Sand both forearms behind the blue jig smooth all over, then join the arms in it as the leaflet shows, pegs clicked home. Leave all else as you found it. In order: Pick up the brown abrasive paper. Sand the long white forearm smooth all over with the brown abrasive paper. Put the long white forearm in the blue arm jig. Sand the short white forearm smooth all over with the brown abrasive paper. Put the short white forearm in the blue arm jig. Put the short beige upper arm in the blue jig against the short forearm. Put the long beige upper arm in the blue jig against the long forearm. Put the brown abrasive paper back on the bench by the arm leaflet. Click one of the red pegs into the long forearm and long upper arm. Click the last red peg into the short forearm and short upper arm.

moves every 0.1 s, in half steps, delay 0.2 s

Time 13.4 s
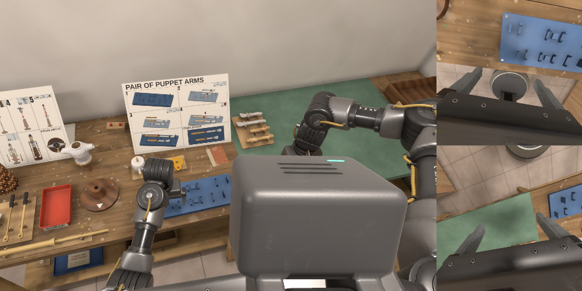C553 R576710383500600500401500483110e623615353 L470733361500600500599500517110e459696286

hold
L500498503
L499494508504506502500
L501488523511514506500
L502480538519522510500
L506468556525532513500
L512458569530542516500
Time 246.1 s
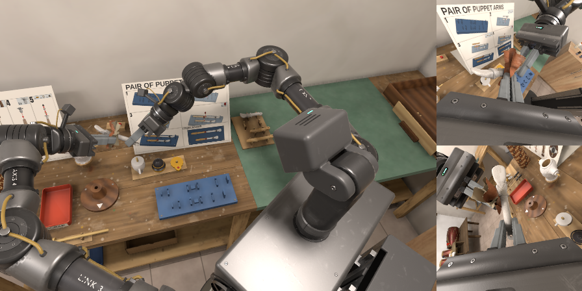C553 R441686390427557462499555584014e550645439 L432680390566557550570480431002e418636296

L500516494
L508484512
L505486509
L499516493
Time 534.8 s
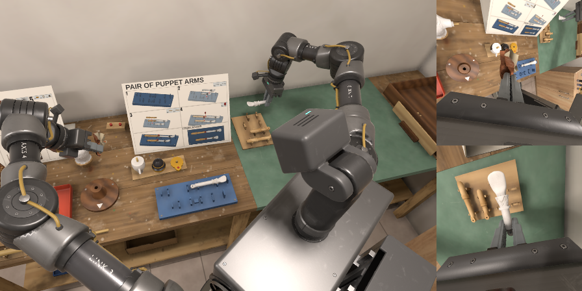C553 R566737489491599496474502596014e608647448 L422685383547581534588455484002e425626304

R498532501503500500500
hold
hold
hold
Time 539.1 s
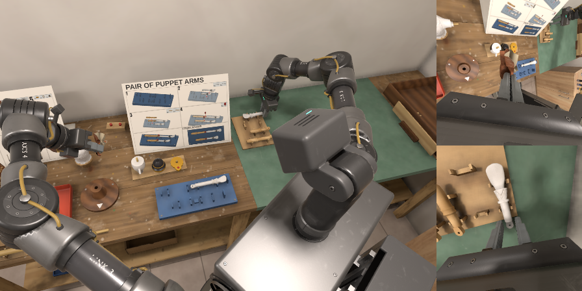C553 R568754492497599512475488596026e609653447 L422685383547581534588455484002e425626304

hold
R500500500500500500474
hold
hold
hold
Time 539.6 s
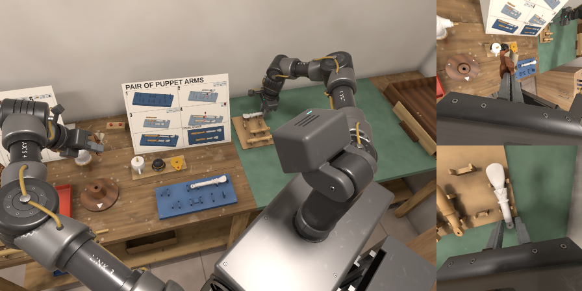C553 R568754492497599512475488596026e609653447 L422685383547581534588455484002e425626304

hold
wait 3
R500488500
R500472500
R500446497496500498500
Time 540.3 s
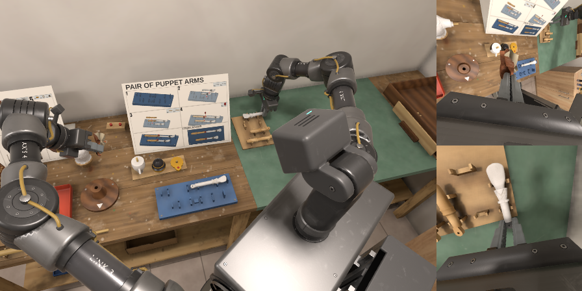C553 R568754492497599512475488596014e610653447 L422685383547581534588455484002e425626304

R501426492489502496500
R498418473483510496500e494456500
R495422446482524495500e506456498
R490446400486546496500e530472492
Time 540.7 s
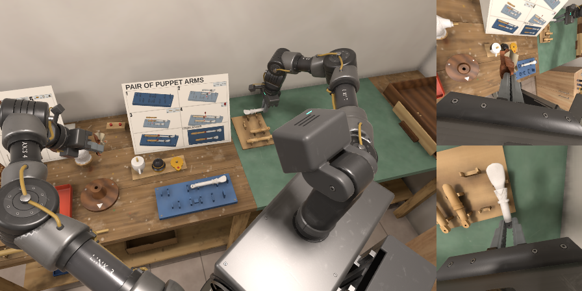C553 R568743491498600508475492597014e610647447 L423685383547581534588455484002e425626304

R486468363493564498500
R485482340497576500500
R484484336498578501500e536488490
R480486337497580500500
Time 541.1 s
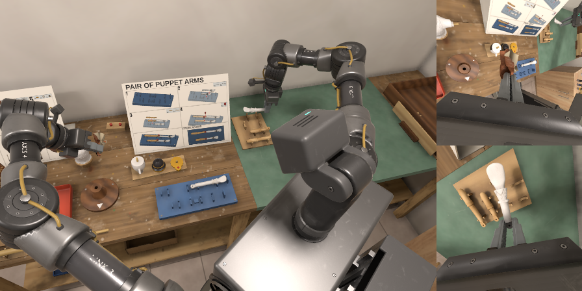C553 R566733471501600501508499600014e619644445 L422685383547581534588455484002e425626304

R472486344497578500500
R461490359497578500500e448484511
R449490375498578501500e417470514
R438492392497580500500e394468516
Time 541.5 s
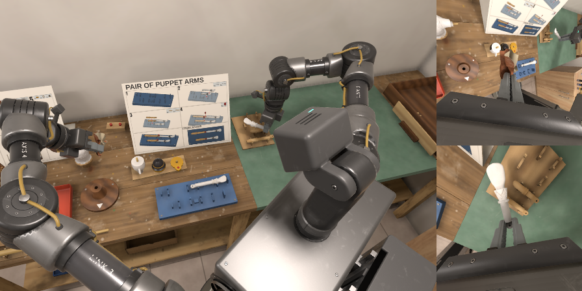C553 R562730440500600501557499582014e616641446 L422685383547581534588455484002e424626304

R429492400497580500500e375474511
R423494406497580500500
R422494408500576500500
R422494408498578501500
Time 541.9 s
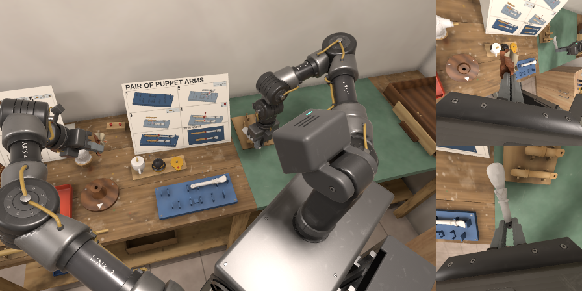C553 R550729419501600500591499541014e593635448 L422685383547581534588455484002e425626304

R422494411498578501500
R421494415498578501500e365484464
R419498422500578500500e370484457
R417500429500578500500e381490452
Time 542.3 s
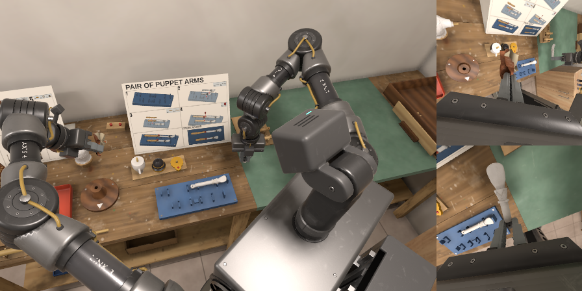C553 R535727402500600500600500490014e566633444 L422685383547581534588455484002e425626304

R415504436500580500500e395500453
R413506446498578501500e409506447
R410510449498578501500
R410510451498578501500
